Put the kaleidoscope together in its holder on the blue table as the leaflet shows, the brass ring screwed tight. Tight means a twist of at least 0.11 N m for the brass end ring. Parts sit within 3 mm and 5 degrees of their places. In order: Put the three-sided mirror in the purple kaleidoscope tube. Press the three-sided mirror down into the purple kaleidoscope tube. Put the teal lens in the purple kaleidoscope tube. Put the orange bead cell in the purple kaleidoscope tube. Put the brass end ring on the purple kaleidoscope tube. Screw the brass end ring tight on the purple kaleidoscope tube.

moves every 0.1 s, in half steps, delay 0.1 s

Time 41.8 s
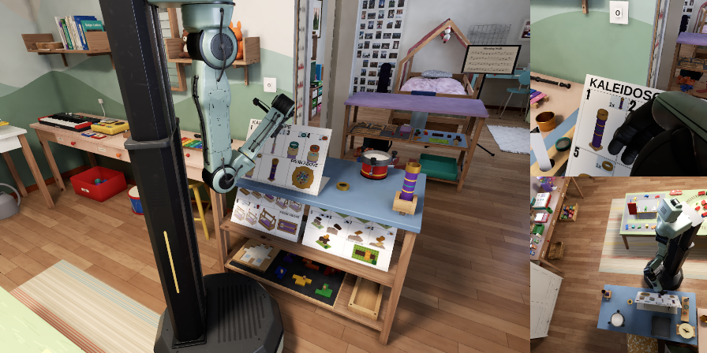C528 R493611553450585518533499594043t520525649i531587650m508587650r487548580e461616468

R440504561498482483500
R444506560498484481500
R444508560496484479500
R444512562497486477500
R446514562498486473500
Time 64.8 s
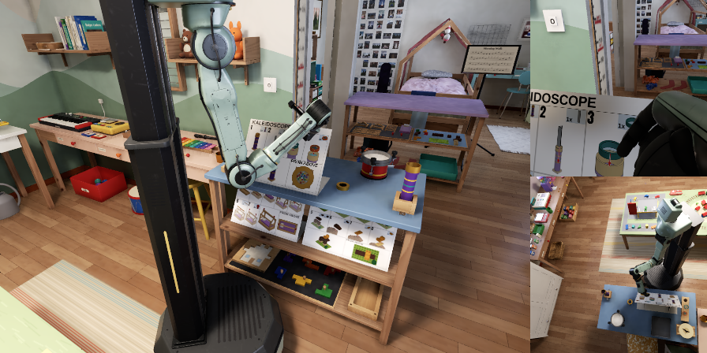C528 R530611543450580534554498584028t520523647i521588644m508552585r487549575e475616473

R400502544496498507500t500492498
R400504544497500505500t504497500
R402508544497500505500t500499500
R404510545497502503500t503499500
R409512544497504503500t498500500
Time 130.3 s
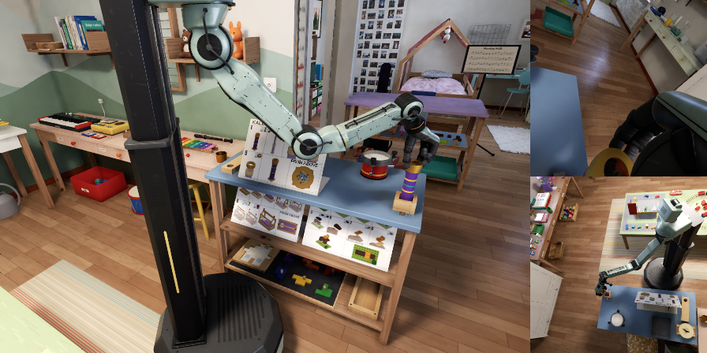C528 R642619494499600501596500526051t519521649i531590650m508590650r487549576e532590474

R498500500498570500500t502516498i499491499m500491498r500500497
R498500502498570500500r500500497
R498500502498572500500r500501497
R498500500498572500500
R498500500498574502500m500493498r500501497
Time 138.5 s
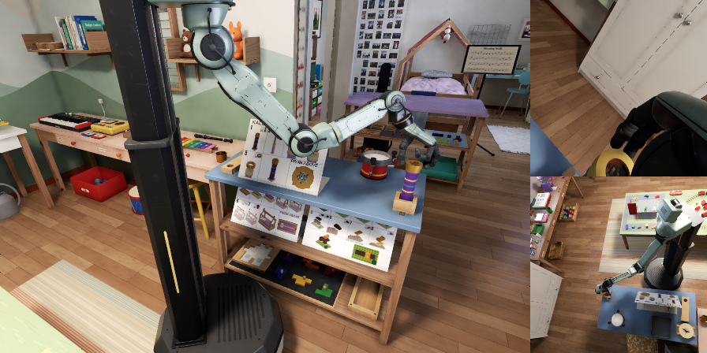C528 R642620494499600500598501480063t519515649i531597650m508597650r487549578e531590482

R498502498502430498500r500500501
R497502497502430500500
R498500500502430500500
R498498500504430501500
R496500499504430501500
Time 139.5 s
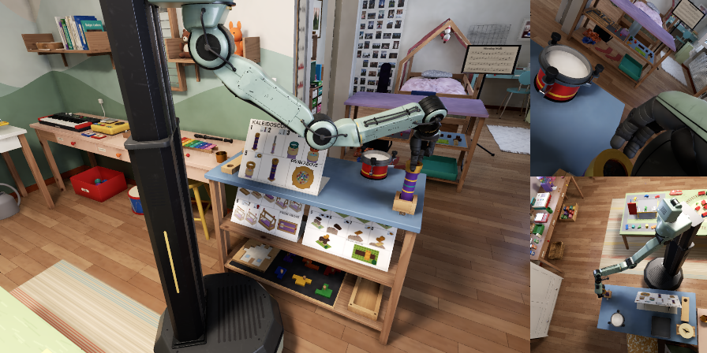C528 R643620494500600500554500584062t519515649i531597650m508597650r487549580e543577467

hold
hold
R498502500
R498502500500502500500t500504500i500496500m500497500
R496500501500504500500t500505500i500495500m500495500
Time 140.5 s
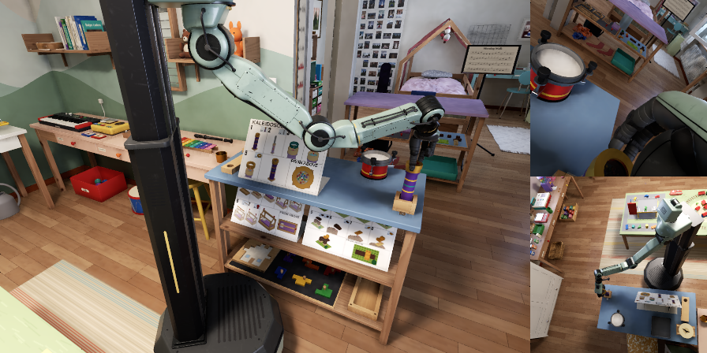C528 R643620494500600500564500577053t519517649i531589650m508589650r487549580e542579468

R496500499500560500500t501515498i499496499m500497499r500500496
R498500500500568500500t501518498i499493499m500494499
R498500500498570500500t501515498i499492499r500500496
R498500500498570500500t501516498i499490499m500492498r500500497
R498500502498570500500t501515498r500500497
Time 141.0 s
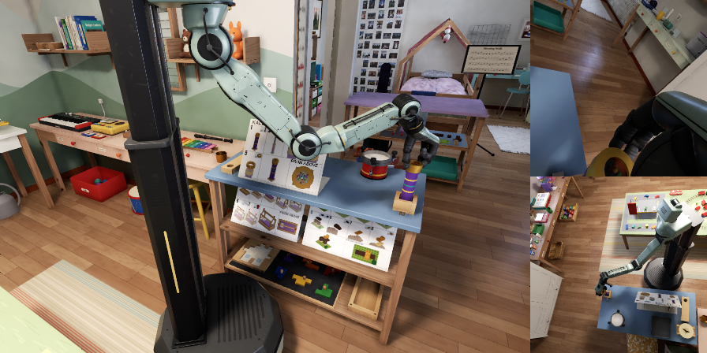C528 R642620494500600501598500521051t519521649i531590650m508590650r487549574e531590475

R498500502498570500500r500500497
R498502500498570500500r500501497
R498500500498570500500
R496500499498570502500r500501497
R496500499498572502500
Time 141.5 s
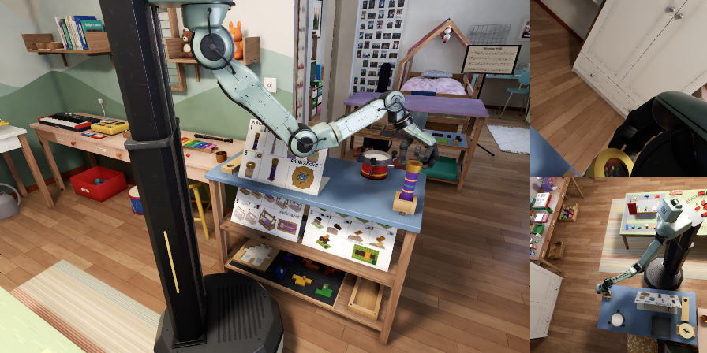C528 R642620494500600501592500462051t519520649i531590650m508590650r487550571e530590483

R498500502498574502500
R498500502498574502500r500501498
R496500499498568502500
R496500499498562502500
R496500499498542500500
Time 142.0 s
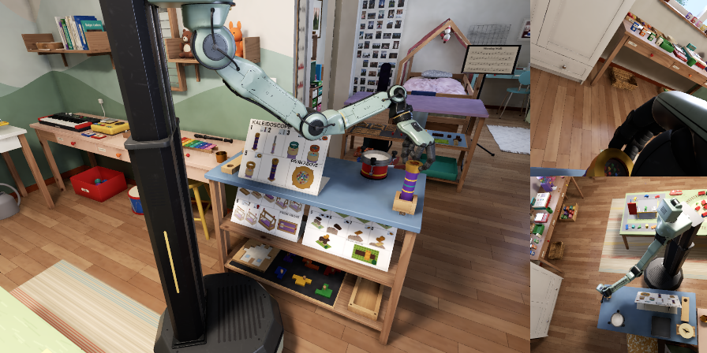C528 R643620493501600500543500410051t518520649i531590650m508590650r487551567e542575494

hold
R494500499500502502500
R496500499
hold
hold
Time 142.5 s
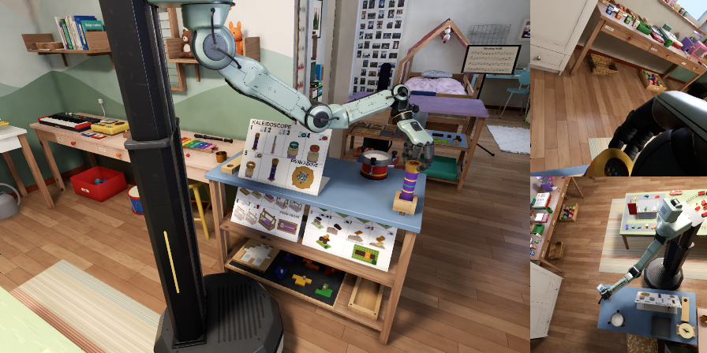C528 R642620494500600500537500407051t518520649i531590650m508590650r487551567e543572495

R496500499500498500500t502515498i499492499m500493499r500501500
R496500499500496500500t501507499i500497499m500497499
R496500499500494500500t499500500i500501500m500501500r500499500
R496500499500490500500t499499500r500499500
R498500500500476500500m500501500
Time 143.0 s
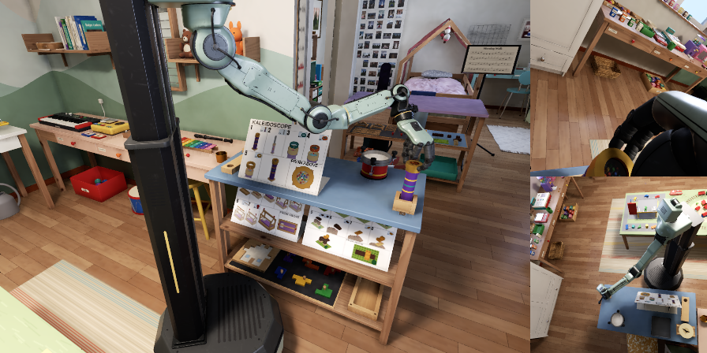C528 R642620494500600500541500409054t519519649i531591650m508591650r487551567e542574494

R498500500500460500500t500499500i500501500m500501500
R496500499502442500500t500498500i500502500m500502500
R496502499502430498500t500495500i500506500m500506500r500500502
R497502497500426498500t501496500m500505500r500499506
R496500499500426498500t501499500m500503500r500499506
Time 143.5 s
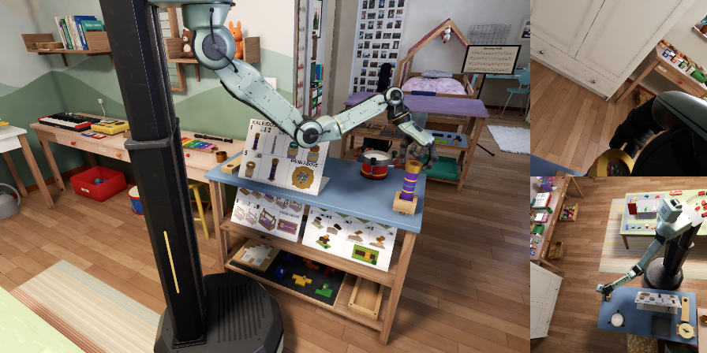C528 R642620494500600500579500439061t518515649i531595650m508596650r487551568e535585489

R498500500502428500500i500501500r500499507
R498500500502428500500r500499506
R498500498502430498500r500499505
R498500498502430498500r500499503
R496502499502430500500
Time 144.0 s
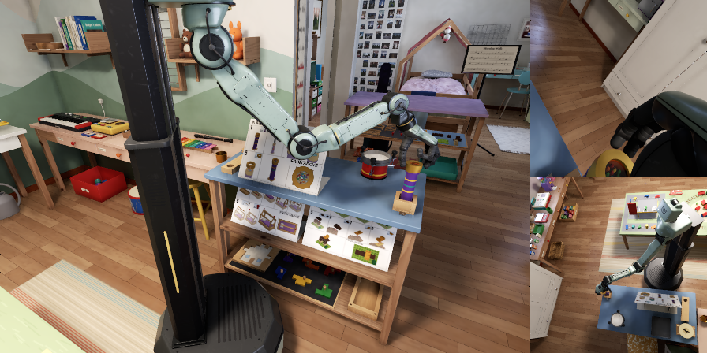C528 R642620494500600499600500503063t519515649i531597650m508597650r487549578e530591479

R498500500502430500500r500500501
R498500500502430500500
R498500498502430500500
R496500499504428501500
R496498499504430501500
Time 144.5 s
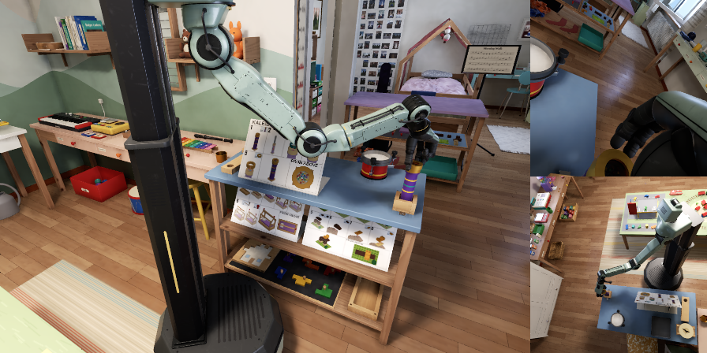C528 R642620494500600499576500565063t519515649i531597650m508597650r487549580e536586471

R496498499502452500500
hold
hold
hold
hold
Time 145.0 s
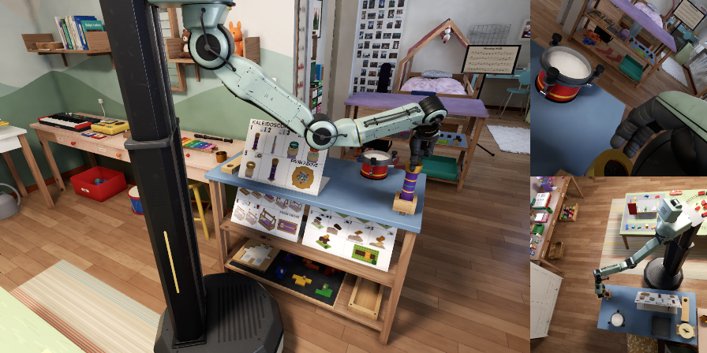C528 R642620494500600500555500583063t519515649i531597650m508597650r487549580e543578467

Rt500503500i500497500m500497500
R496500499500504502500t500505500i500495500m500495500
R496500499500506500500t500505500i500495500m500495500
R496500501500510500500t500504500i500494500m500495500
R498500500500524500500t500504500i500494500m500495500
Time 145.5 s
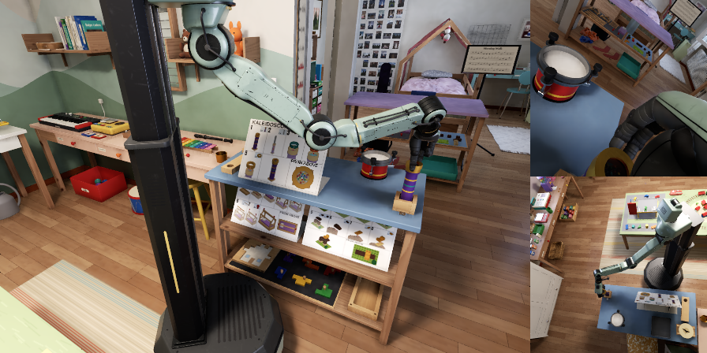C528 R642620494500600500559500581054t519519649i531592650m508592650r487549580e542579468

R498500500500540500500t500499500i499498500m500499500
R496502501500556500500t501506499i499498499m500499499r500500499
R496502501498566500500t501512499i499495499m500496499r500500496
R498500500498570500500t502517497i499493498m500494498
R498500500498570498500i499492499r500500496
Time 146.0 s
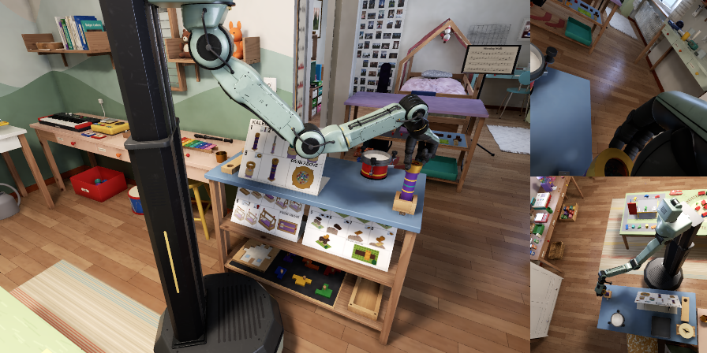C528 R642620494499600500589500546051t519520649i531590650m508590650r487549577e535587471

R498500500498570498500t501516497i499491498m500492498r500500497
R498500500498570500500i499490499r500500497
R498500500498570500500r500500497
R498500502498570500500i499491499r500501497
R498500502498570500500
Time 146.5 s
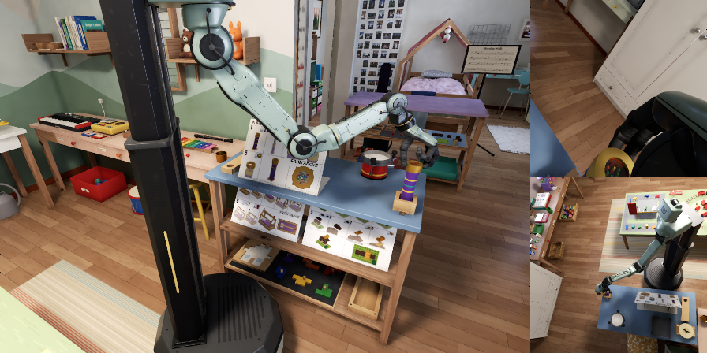C528 R642620494500600501598500480050t519521648i531590650m508590649r487549572e530591480

R498500500498570500500t502516498r500501497
R498500500498574502500
R496500499498574502500
R496500499498570502500r500502498
R496500499498564502500
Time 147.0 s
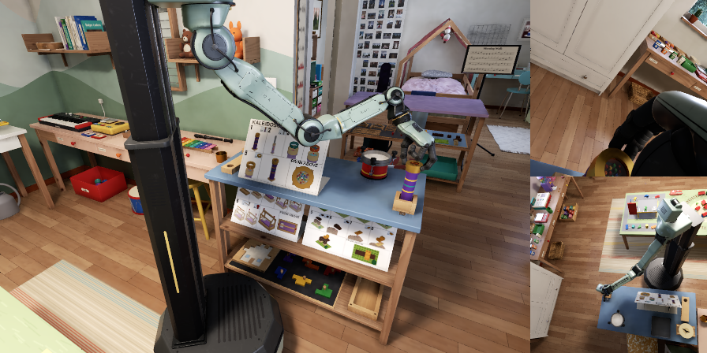C528 R642620494501600501558500419050t519520648i531590650m508590649r487550568e538580491

R496500499498554502500
R496500499500528500500
R496500499500508500500
hold
hold
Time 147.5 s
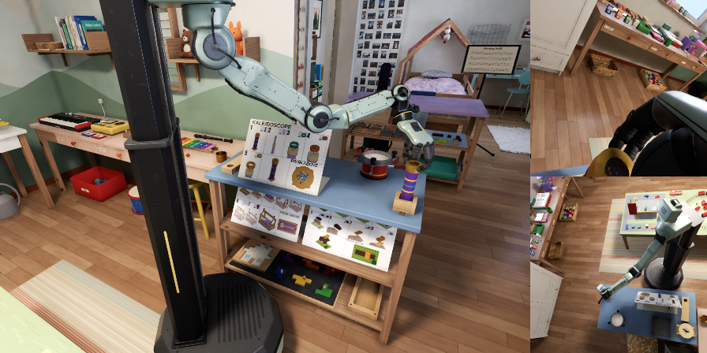C528 R642620493501600500536500407050t519520648i531590650m508590649r487552567e543573495

hold
R496500499500498500500t501511499i499494499m500495499
R496500499500496500500t500502500i500499500m500499500
R496500499500494500500t500499500i500501500m500501500
R496500499500488500500
R498500500500474500500i500501500m500501500
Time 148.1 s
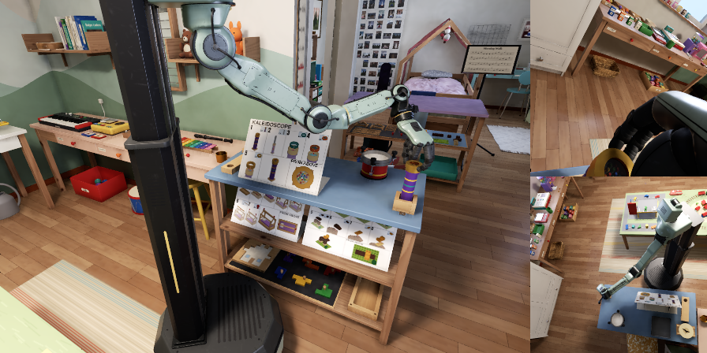C528 R642620494501600500539500408053t519519649i531590650m508591650r487552567e543573494

R498500500500460500500t500499500i500501500m500501500
R496500499500444500500t500496500i500504500m500504500
R496500499500430500500t500495500i500506500m500506500r500498504
R497502497500426500500t500497500r500497507
R498502498502426498500t501500500i500502500m500502500r500497508
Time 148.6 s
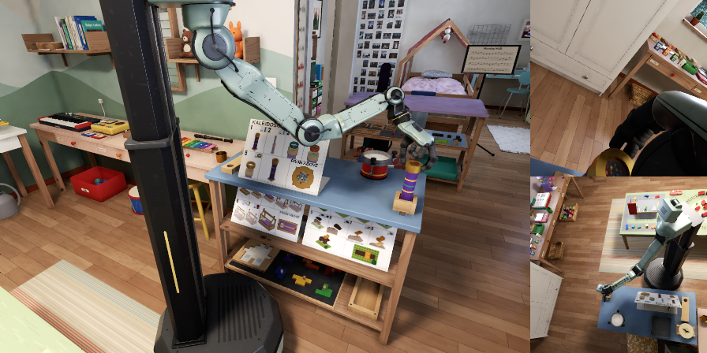C528 R642620494500600499579500439062t519515649i531596650m508596650r487550569e533587487

R498500500502428498500t500501500r500499507
R498500500502428498500r500500505
R498500500502430500500r500500504
R496500499502430500500
R496500499502430500500
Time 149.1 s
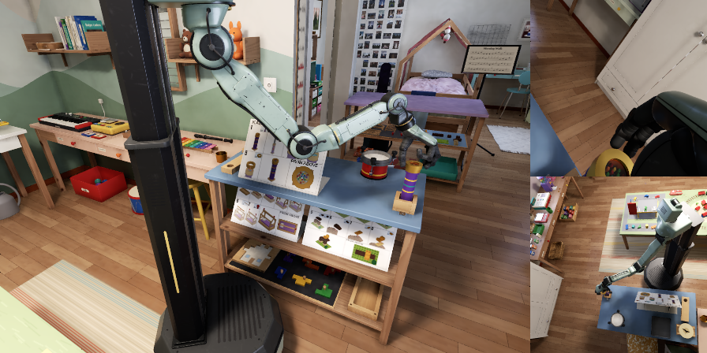C528 R642620494500600499600500496063t519515649i531597650m508597650r487549579e530591479

R498502498502430500500
R498500500504430501500
R498500500504430501500
R496500499502430500500
R496500499502430500500
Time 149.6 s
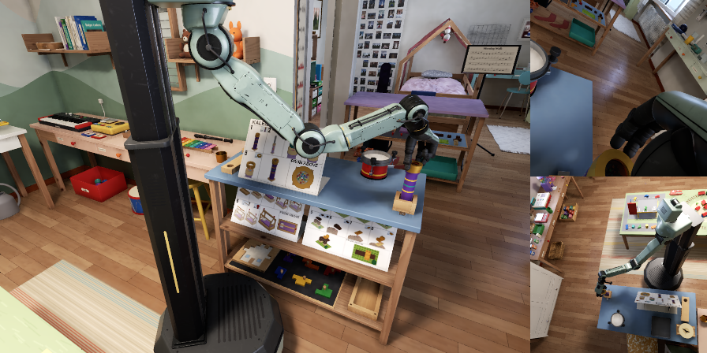C528 R642620494500600499580500559063t519515649i531597650m508597650r487548580e536585471

R496498499502450500500
R496498499502478500500
hold
hold
hold
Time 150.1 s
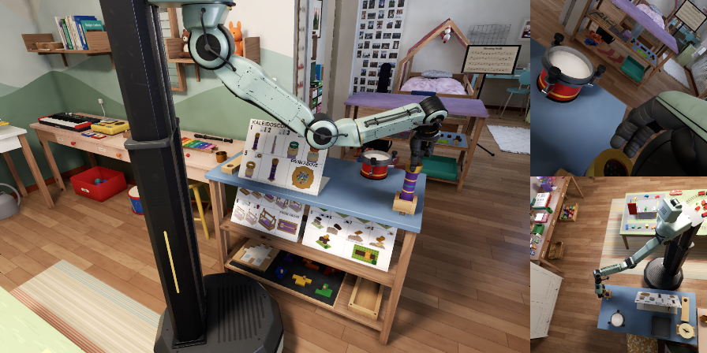C528 R642620494500600500554500584063t519515649i531597650m508597650r487548580e544577467

hold
hold
R496500499
hold
hold
R496502499500502500500t500501500i500499500
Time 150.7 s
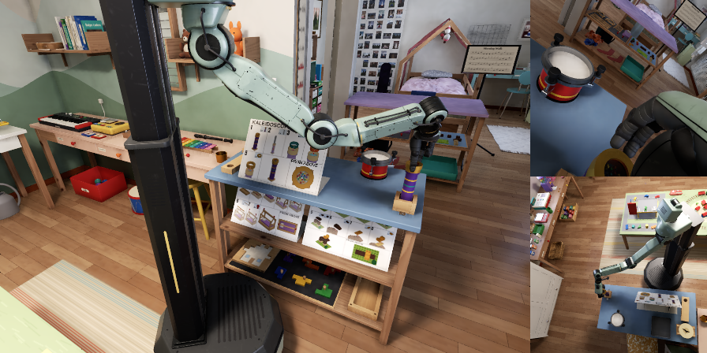C528 R642620494500600500554500584063t519515649i531597650m508597650r487548580e544577467

R496502499500504500500t500504500i500496500m500496500
R496500499500506500500t500505500i500495500m500495500
R496498501500512500500t500505500i500494500m500495500
R498498502500526500500t500504500i500494500m500495500
R498500500500540500500t500499500i500494500m500495500
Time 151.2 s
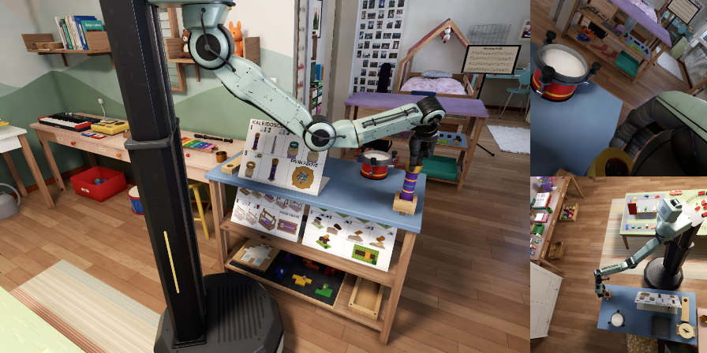C528 R642620494500600500564500577053t519519649i531591650m508592650r487548580e541580468

R496500499500554500500i499500500m500495500
R496502499500564500500t501506499i499497499m500499499r500500499
R496502499500570500500t502514498i499495499m500498499r500500497
R498502502498570500500t502519498i499492499m500496499r500500496
R498500502498570500500t501516498m500494499
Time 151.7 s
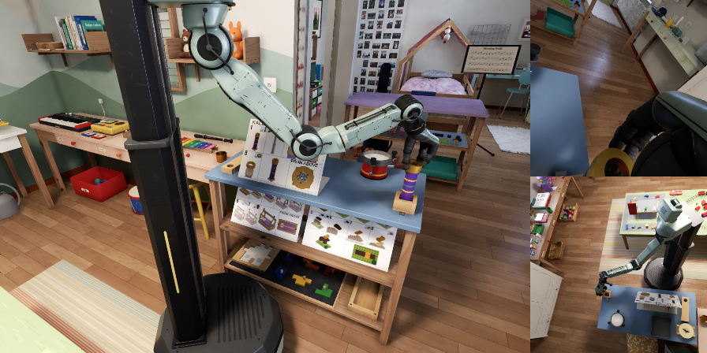C528 R642620494499600501596500528051t519520648i531590650m508590650r487548577e532590474

R498500500498570500500t501516498i499490498m499493498r500500497
R498502500498570500500m499492498r500500497
R498500500498570500500r500500497
R496500499498570500500r500501497
R498500500498572500500r500501497
